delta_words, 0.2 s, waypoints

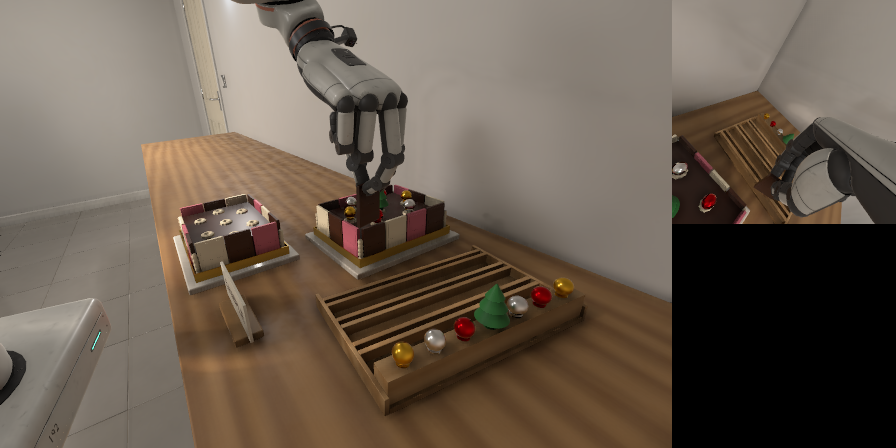R 41 143 477, 0 100 0, 68 0 -73, 2, tips 22 54 176, 34 77 178, 9 77 178, -14 57 83, -30 57 75. Camera 1121, -3 41 91, 100 6 0

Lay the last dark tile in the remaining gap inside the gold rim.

R left 45 down 1 away 19 ccw 9 close 2t501508498i499496498m500496498r499501497l500500499
